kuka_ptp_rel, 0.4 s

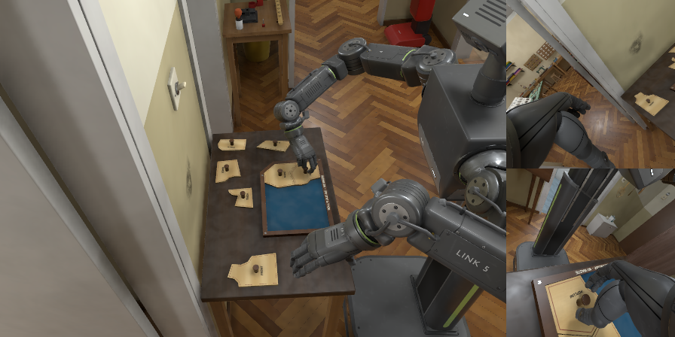R joints 62 56 -85 95 112 -73 -97, 409 -213 845, 1 1 -100, -59 81 0, 35, tips 13 17 104, 20 63 105, 5 65 105, -8 34 54, -18 33 49. L joints 18 109 4 127 95 -67 40, 413 338 1175, 0 0 -100, -100 0 0, 81, tips 13 10 103, 18 -89 104, 3 -90 105, -11 -90 102, -24 -88 86. Torso joints 743. Base. Camera 484 696 1806, 8 -68 -73, -100 -5 -6

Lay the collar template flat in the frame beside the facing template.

R: PTP_REL {A1 2.29, A2 4.24, A3 -1.53, A4 -7.52, A5 5.72, A6 6.16, A7 5.08}
R: GRIP(34.8)
R: SET_middle({middle_x 0.0, middle_y -1.4, middle_z -0.2})
L: PTP_REL {A1 0.02, A2 -0.05, A3 -0.09, A4 0.08, A5 -0.12, A6 0.03, A7 0.07}
